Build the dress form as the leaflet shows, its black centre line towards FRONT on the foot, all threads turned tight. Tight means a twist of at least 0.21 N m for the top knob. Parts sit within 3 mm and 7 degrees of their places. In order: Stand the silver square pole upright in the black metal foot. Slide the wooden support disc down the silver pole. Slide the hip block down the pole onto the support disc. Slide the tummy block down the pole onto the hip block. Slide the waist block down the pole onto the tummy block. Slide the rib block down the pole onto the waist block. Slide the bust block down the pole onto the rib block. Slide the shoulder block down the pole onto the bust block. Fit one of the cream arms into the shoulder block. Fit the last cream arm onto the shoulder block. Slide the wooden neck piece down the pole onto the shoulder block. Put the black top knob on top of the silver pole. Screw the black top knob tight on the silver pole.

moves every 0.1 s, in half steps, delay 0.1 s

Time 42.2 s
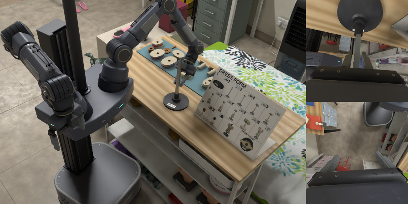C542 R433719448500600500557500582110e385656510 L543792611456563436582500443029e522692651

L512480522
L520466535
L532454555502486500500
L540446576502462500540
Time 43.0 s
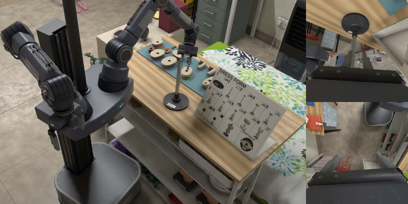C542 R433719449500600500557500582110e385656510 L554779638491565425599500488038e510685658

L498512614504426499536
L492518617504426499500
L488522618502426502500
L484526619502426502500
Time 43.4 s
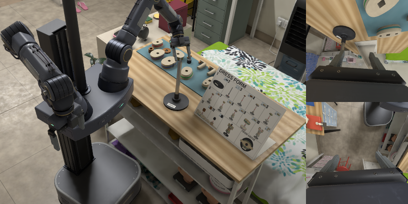C542 R433719449500600500557500582110e385656510 L553783665533567433589501545074e501684664

L482528617502426502500
L479530622504424501500
L476532618502426502500
L472534621502424502500
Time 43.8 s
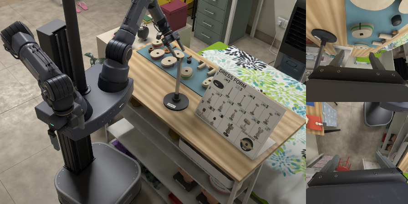C542 R433719449500600500557500582110e385656510 L548790690561568460554501584074e495686670

L472536617502426502500
L470536619503424504500
L468536617501424504500
L467534611500426502500
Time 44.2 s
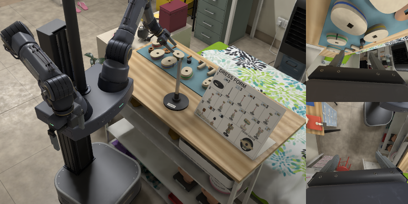C542 R433719449500600500557500582110e385656510 L542797714571570498503501600074e491689674

L468534607500424502500
L469530599501424504500
L471526588501426504500
L474522572500430502500
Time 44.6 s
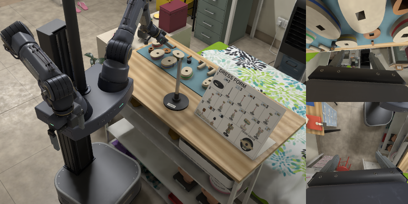C542 R433719449500600500557500582110e385656510 L535804734561572533452500588074e490693677

L482514548500444502500
L492508522500462502500
L497500509500478500500
hold
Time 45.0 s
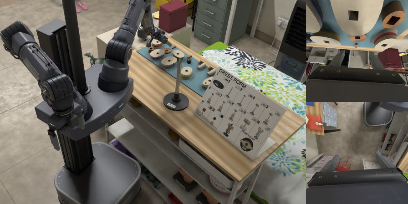C542 R433719449500600500557500582110e385656510 L534806739551572546433500574074e493694676

L500498500500498500500
hold
hold
L504506499
L509518503
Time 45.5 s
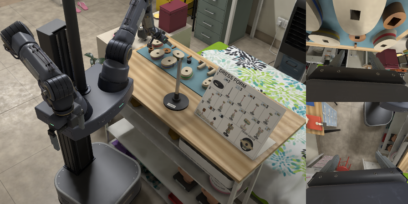C542 R433719449500600500557500582110e385656510 L534806739551572547432500573074e494694676

L511534504
L509544506502500500500
L507550503
L502546502
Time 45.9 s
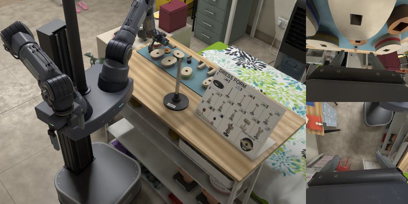C542 R433719449500600500557500582110e385656510 L536815740551572547432500573074e498702679

L498536500e504534513
L498526500
L498514498
hold
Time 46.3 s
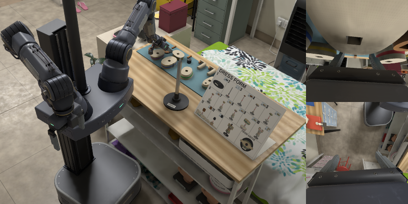C542 R433719449500600500557500582110e385656510 L536820740551572547432500573074e499707681

hold
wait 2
L500498500500500500479
hold
hold
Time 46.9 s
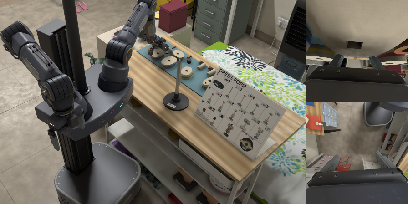C542 R433719449500600500557500582110e385656510 L536821740551572547432500573066e499707681

hold
hold
hold
L498498498500500500493
L498498498500500500504
hold
L500498500
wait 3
L498492498
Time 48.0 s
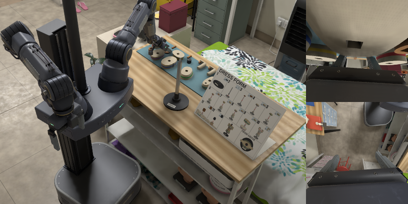C542 R433719449500600500557500582110e385656510 L536821740551572547432500573059e499707681

L498480498
L498464500
L500450500
L500432498500504498500e475446484
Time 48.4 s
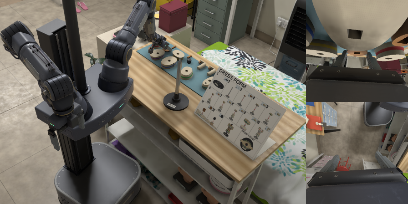C542 R433719449500600500557500582110e385656510 L536815740551572547432500573059e498702679

L501418496500510498500e462438482
L502412486500522500500e454434480
L507406468500536500500e457434473
L509402446500550500500
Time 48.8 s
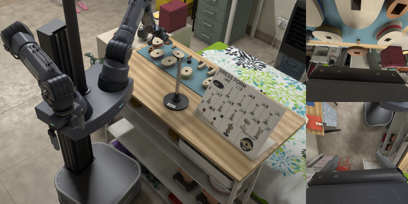C542 R433719449500600500557500582110e385656510 L537797737557572540443500582059e490689674

L512398421500560500500
L513400400500566500500
L513404388500568500500
L512412384498568500500
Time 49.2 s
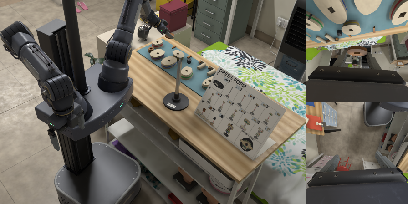C542 R433719449500600500557500582110e385656510 L539777719568572512483499599059e486675663

L511414378498568500500
L511418376498566500500
L512420372498568498500
L510424372498568498500
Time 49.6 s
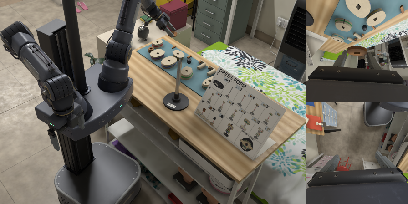C542 R433719448500600500557500582110e385656510 L542759691565572476534500594059e485666651

L508426373498568498500
L507428369498568500500
L507432369498568500500
L505436369500570498500
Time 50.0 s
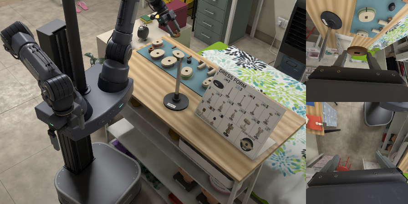C542 R433719449500600500557500582110e385656510 L543745665547572449573500568059e483660640

L505436367498572498500
L503440367498574498500
L503444367498574498500
L501452368498576498500
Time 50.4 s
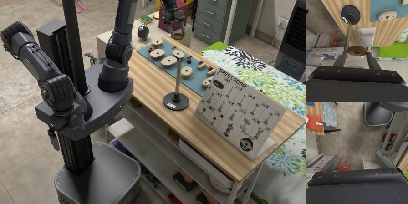C542 R433719448500600500557500582110e385656510 L543733638516572432597500523059e481657633

L499460370498580500500
L498478385498578500500
L497496393498580500500
L497526415500576500500e551532550
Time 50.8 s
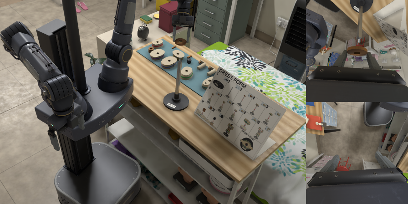C542 R433719448500600500557500582110e385656510 L543730615477572434595501468059e484659636

L496556444500566500500
L495562472498544498500
L496546490
L496524499
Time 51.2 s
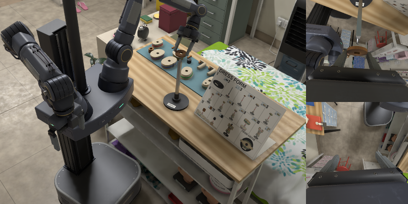C542 R433719448500600500557500582110e385656510 L543741610461571442583500444059e495666645

L498508500502500500500
L498500500
hold
hold
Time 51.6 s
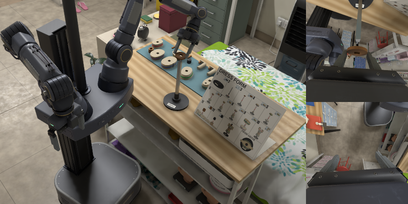C542 R433719448500600500557500582110e385656510 L543742610460572443583500444059e495666645

L498502502
L496510503500498498500
L496522501
L496532501
L498540500
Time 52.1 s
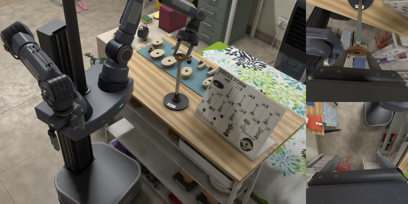C542 R433719448500600500557500582110e385656510 L542746610461572442583500444059e496667646

L500546500
L500560500
L498582500
L498594502
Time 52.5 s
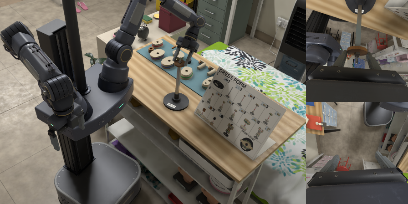C542 R433719448500600500557500582110e385656510 L542759610461572442583500444059e501672649

L498596500
L500598502
L498596500
L498598500
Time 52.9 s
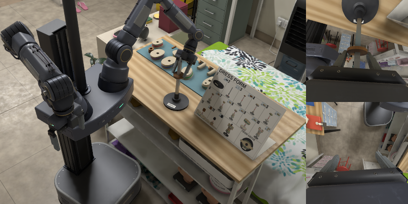C542 R433719448500600500557500582110e385656510 L542781610461572442583500444059e510682655

L498596500
L500596502
L500596502
L498576502
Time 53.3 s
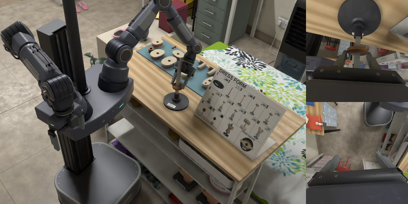C542 R433719448500600500557500582110e385656510 L543799610461572442583500444059e519696659

L498544500
L498520500
hold
hold
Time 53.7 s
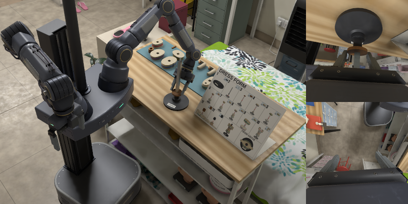C542 R433719448500600500557500582110e385656510 L543805610461572442583500444059e521700660

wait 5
L498498500500500500514
hold
hold
hold
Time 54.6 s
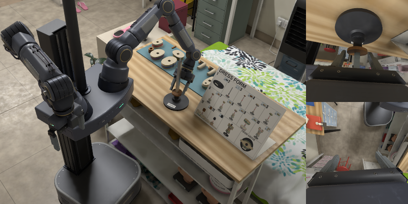C542 R433719448500600500557500582110e385656510 L543805610461572442583500444073e521700660

hold
L503492506
L506484513
L512472522
L517464527
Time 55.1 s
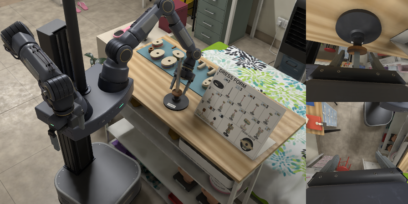C542 R433719448500600500557500582110e385656510 L544803611461572442583500444073e520699660

L523452539
L529442548500496500500
L533436563506474497500
L535442573513448494522
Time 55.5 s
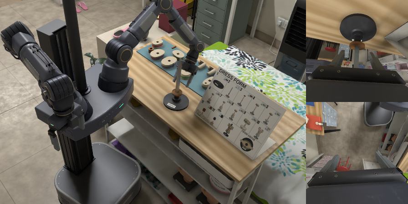C542 R433719448500600500557500582110e385656510 L549793620463572442584500446073e515693661

L525458583517430493500
L515476585519424495500
L505492588522420498500
L498502590522420500500
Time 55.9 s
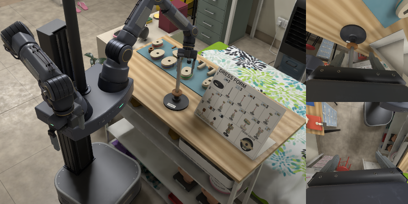C542 R433719449500600500557500582110e385656510 L555786636495581441600500492076e503681660

L490512593521418504500
L486516594521418506500
L482520597520414511500
L477522598519414513500
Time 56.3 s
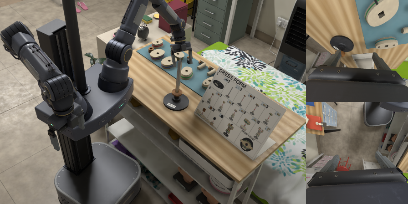C542 R433719449500600500557500582110e385656510 L552789658524590463583500556095e496674657

L473526598517412517500
L468530597516412520500
L466532595512410522500
L463532592506408523500
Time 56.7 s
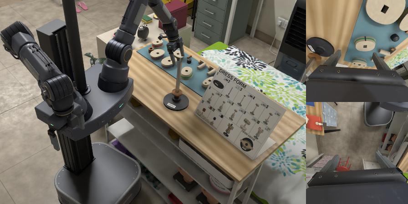C542 R433719448500600500557500582110e385656510 L546795678526596490534500594095e498674655

L465532587503406526500
L462532582501404526500
L465528569496408525500
L468522558494412521500
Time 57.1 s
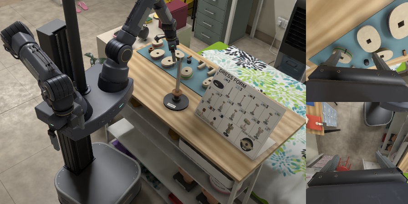C542 R433719449500600500557500582110e385656510 L539802695510599503469500595095e509680654

L478514538491428518500
L487508519492446512500
L493502507495470507500
L496500501
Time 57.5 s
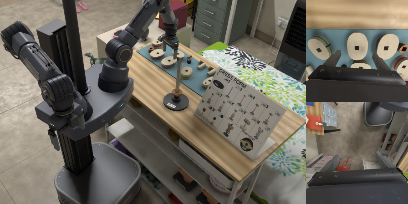C542 R433719449500600500557500582110e385656510 L536804700500600500435500576095e515686654

hold
hold
hold
L498512498
L498528498
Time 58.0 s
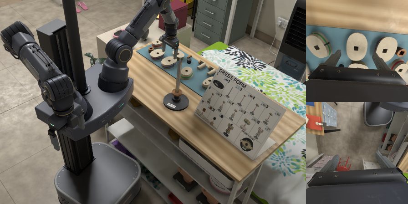C542 R433719449500600500557500582110e385656510 L536805700500600500434500575095e515686654

L500544498502500500500
L500552500
L500550500
L498546500500500498500
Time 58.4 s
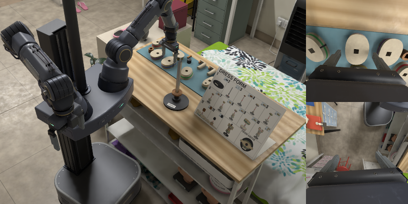C542 R433719449500600500557500582110e385656510 L536815700500600500434499575095e518693657

L498534498
L498524498
hold
hold
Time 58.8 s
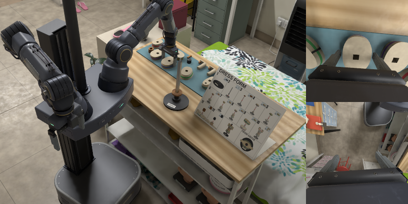C542 R433719449500600500557500582110e385656510 L536820700500600500434500575095e519697659

L498498500
hold
L498500500500500500480
hold
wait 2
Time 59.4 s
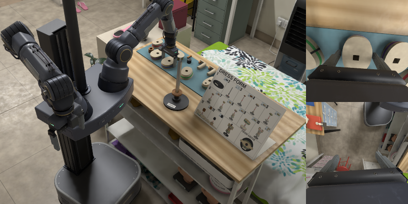C542 R433719449500600500557500582110e385656510 L536820700500600500434500575083e519697660

hold
hold
hold
L498498498500500500493
L498498498500500500504
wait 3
L500496500
L500486500
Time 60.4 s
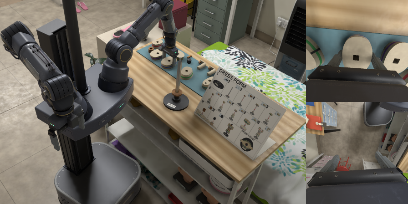C542 R433719449500600500557500582110e385656510 L536820700500600500434500575080e519697659

L498472500
L498456498
L498438498
L499414496500504500500
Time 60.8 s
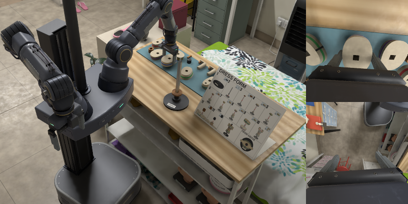C542 R433719449500600500557500582110e385656510 L536810700500600500434500576080e517691657

L499396492500510500500
L501382473500520500500
L502378455500528500500
L505380434500534500500
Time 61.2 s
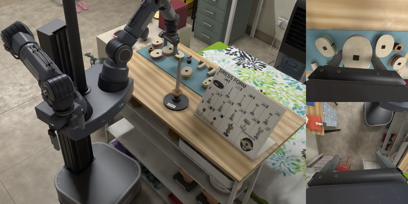C542 R433719449500600500557500582110e385656510 L537789695501600501444500583080e509675647

L505384422500536502500
L505392414498536502500
L508394407498536500500
L507400401498536500500
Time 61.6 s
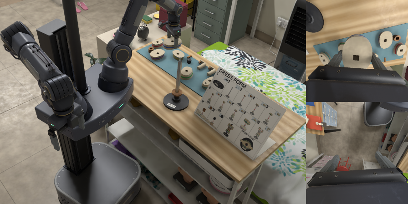C542 R433719448500600500557500582110e385656510 L538764676500600500470500595080e492661636

L506406397500536500500
L510408393500538500500
L510412393500538500500
L511416388498538502500
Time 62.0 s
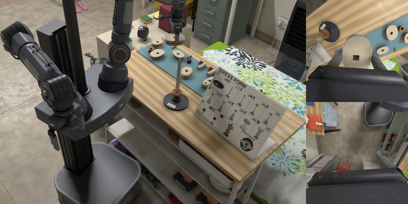C542 R433719448500600500557500582110e385656510 L540748657501600501493499600080e473655632

L510420386498538502500
L511424380498542500500
L511432376498546500500
L510448372498550500500
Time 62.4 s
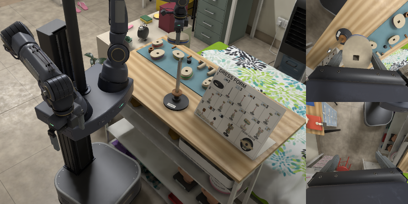C542 R433719448500600500557500582110e385656510 L542733634500600501522499598080e466655634

L512472372498554500500
L509522401500548500500
L505562436500540500500
L503566469498524500500
